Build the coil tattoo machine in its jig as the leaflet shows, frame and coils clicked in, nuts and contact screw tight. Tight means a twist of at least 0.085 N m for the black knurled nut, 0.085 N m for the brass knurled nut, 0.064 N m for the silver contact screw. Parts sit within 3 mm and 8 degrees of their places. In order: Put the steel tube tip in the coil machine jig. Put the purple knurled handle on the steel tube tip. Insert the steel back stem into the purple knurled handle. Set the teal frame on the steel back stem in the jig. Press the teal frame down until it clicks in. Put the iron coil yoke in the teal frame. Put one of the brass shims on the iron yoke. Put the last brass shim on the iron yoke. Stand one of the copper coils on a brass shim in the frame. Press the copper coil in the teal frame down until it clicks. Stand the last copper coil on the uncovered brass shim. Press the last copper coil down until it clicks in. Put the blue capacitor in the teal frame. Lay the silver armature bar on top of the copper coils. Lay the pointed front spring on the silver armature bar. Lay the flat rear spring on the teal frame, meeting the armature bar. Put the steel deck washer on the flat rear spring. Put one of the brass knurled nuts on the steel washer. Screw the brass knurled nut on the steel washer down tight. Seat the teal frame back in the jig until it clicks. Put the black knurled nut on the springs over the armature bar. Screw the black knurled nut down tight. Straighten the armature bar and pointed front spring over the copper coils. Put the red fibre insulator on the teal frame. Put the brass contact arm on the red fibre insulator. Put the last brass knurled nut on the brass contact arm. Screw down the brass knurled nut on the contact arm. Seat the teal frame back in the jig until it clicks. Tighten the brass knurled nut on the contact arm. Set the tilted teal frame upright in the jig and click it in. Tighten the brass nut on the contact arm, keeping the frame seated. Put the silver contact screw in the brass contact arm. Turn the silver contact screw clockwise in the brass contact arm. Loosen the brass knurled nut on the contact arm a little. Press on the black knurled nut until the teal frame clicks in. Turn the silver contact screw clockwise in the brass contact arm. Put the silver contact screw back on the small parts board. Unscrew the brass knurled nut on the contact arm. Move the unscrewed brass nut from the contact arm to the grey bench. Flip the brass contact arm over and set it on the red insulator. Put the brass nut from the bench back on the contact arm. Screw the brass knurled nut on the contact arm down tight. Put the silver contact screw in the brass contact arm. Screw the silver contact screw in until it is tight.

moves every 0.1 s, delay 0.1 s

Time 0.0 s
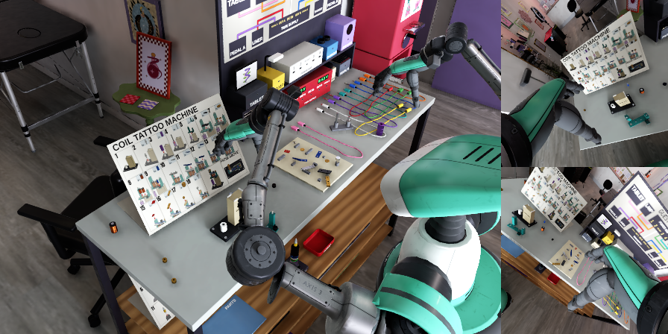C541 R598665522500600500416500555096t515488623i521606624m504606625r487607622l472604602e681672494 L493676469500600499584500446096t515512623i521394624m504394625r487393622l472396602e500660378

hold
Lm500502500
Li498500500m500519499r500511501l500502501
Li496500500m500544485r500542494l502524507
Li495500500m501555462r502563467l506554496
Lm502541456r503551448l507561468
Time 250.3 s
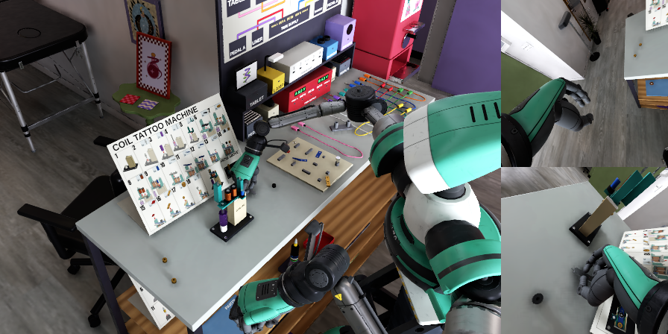C541 R495761526501600500445501416002t518534606i518557608m507544564r490542557l478541552e586694560 L502687362501600499599499489022t515471624i524435625m506435626r490460566l479460559e576689313

R500487500
R500491500
hold
hold
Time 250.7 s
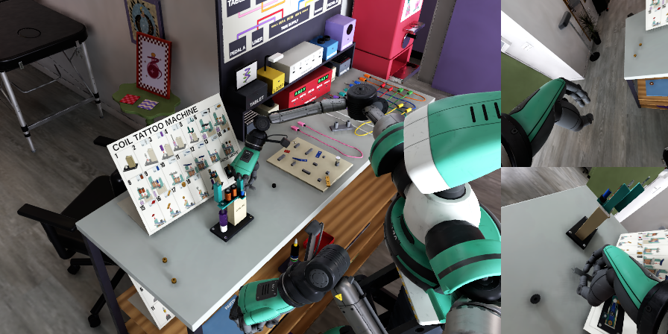C541 R495756526501600500445501416002t518534606i518557608m507544564r490542557l478542552e586692560 L502687362501600499599499489022t515471624i524435625m506435626r490460566l479460559e576689313

hold
R499488497500504500500
R498475494500508500500
R497461490500512500500
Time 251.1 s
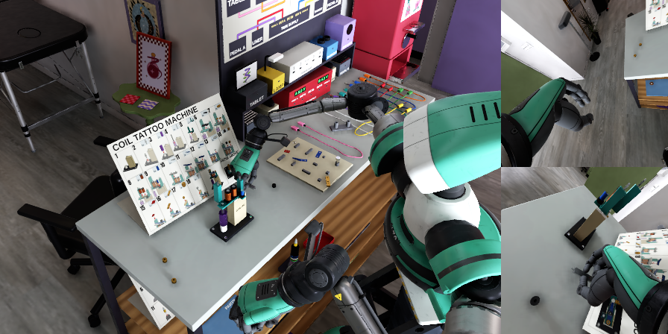C541 R495752525501600500441501419002t518534606i518557608m507544564r490542557l478542552e587691560 L502687362501600499599499489022t515471624i524435625m506435626r490460566l479460559e576689313

R496454488500515499500
R495448486500517499500
R495446486500517500500
R496446486500518500500
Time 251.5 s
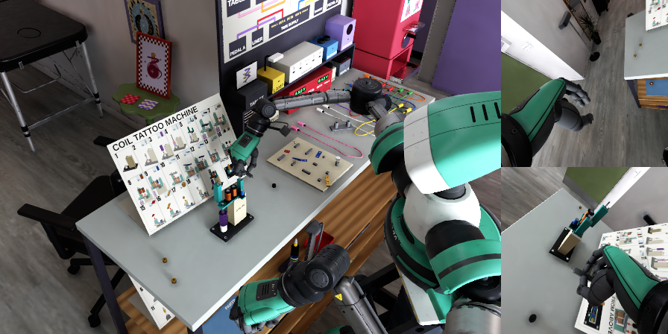C541 R493735520502600500427501432002t518534606i518557608m507544564r490542557l478542552e589688561 L502687362501600499599499489022t515471624i524435625m506435626r490460566l479460559e576689313

R496449486499518499500
R495459485499519499500
R494471485500519499500
R495482485500519499500
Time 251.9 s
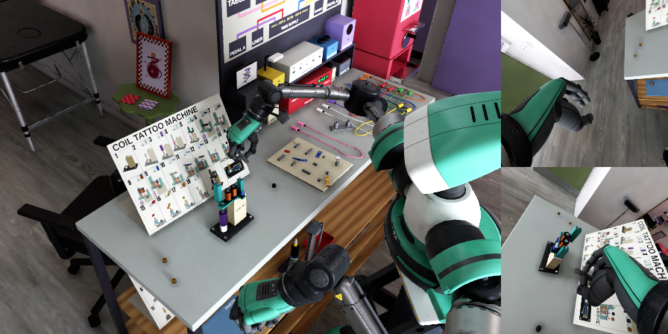C541 R490715514502600499410502456002t518534606i518557608m507544564r490542557l478542552e584690560 L502687362501600499599499489022t515471624i524435625m506435626r490460566l479460559e576689313

R495488487500519500500t500504499i501496498r499501500
R495492486500520500500
R495495485500520500500
R495497484499520499500
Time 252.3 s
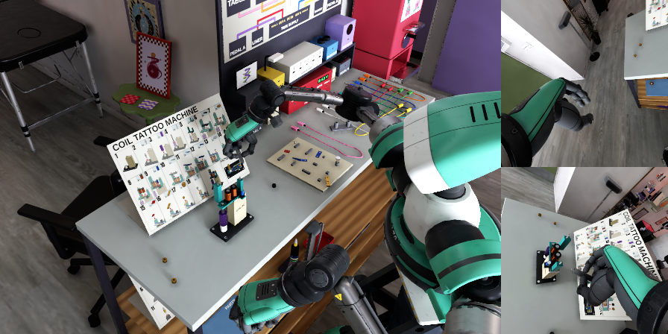C541 R488711509502600498402502478001t518534607i519557608m507544564r490542557l478542552e579692558 L502687362501600499599499489022t515471624i524435625m506435626r490460566l479460559e576689313

R495499484499519499500
R495499484500519499500
R495500484500519500500
R495500485500519500500e476505486
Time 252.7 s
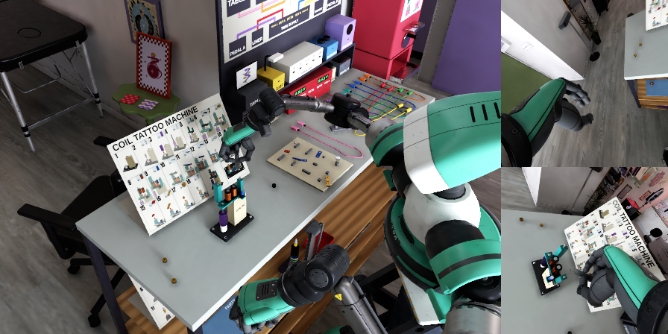C541 R486711503502600497400503505001t518534607i519557608m507544564r490542557l478541552e570697554 L502687362501600499599499489022t515471624i524435625m506435626r490460566l479460559e576689313

R495499485500519499500e476503485
R495499485500520499500
R495499485500520500500
R495501485500519499500
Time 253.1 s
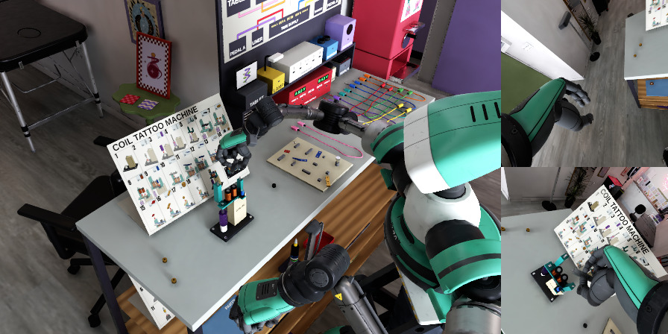C541 R484711496502600496406503535001t518534607i519557608m507544564r490542557l478541552e558699546 L502687362501600499599499489022t515471624i524435625m506435626r490460566l479460559e576689313

R495500485500519499500e477498481
R496500487500519499500e480492484
R497501490500519500500e484490487
R497508490500515500500e487492488
